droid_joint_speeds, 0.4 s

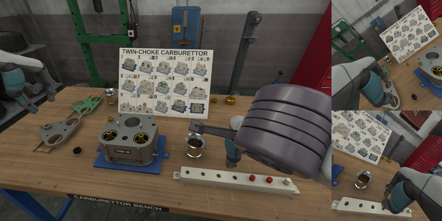R joints 127 67 -85 131 55 -88 80, 667 -273 944, 5 -1 -100, 96 -29 6, 2, tips 21 41 153, 25 72 155, 8 55 82. L joints 127 65 -72 120 71 -85 52, 701 279 1045, 0 1 -100, -100 2 0, 23, tips 21 -28 154, 23 -88 155, 8 -54 93. Torso joints 304. Camera 385 -147 1284, 80 14 -59, 16 -99 -1

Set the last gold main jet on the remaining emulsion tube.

[0.17, -0.51, 0.03, -0.25, 0.17, -0.03, -0.07, 1.00, 0.000, 0.000, 0.000, 0.000, 0.000, 0.000, 0.000, 0.003, -0.005, 0.02, 0.00, 0.01, 0.01, 0.01, -0.02, 0.00, 0.81, 0.000, 0.000, 0.000, 0.000, 0.000, 0.000, 0.000, 0.000, 0.000, -0.007]
